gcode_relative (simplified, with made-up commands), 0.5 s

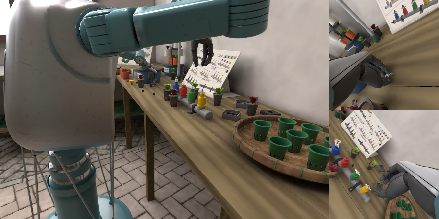R 488 -177 991, 0 0 -100, 100 0 0, 26, tips 15 26 125, 23 67 125, 7 67 125. L 645 416 775, 0 0 -100, -95 -30 0, 7, tips 15 -33 125, 24 -54 126, 7 -55 126. Base. Camera -82 -720 1078, 56 76 -34, 81 -59 1

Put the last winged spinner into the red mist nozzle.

T1 G91 G1 X0.0 Y0.0 Z0.0 A0.0 B0.0 C0.0 S26.3
T2 G91 G1 X-2.5 Y-12.8 Z32.3 A0.0 B0.0 C-0.5 S0.0
T2 M100 (thumb) 0.9 -5.9 -2.0
T2 M100 (index) -1.1 2.8 -1.1
T2 M100 (middle) -1.0 2.4 -1.2
